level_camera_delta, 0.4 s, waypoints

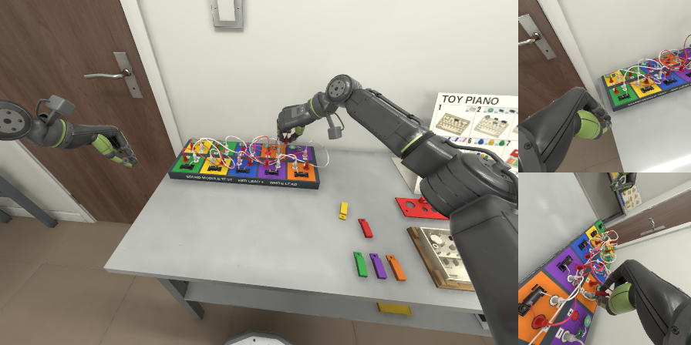R 89 345 544, -3 91 42, -100 -6 5, 1, tips 15 35 124, 16 56 126, 7 45 64, -10 43 57, -22 41 52. L -336 322 400, 39 92 -1, -4 1 -100, 0, tips 14 -41 124, 17 -52 126, 6 -44 68, -10 -41 60, -21 -40 55. Base. Head 6 42. Camera 466, 0 67 74, 100 0 0

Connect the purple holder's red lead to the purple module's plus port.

R542537526517489493499t501507498i501493498m500500500r500500500l501500499 L500500500t501496499i501503499m500500500r500500499l500500500
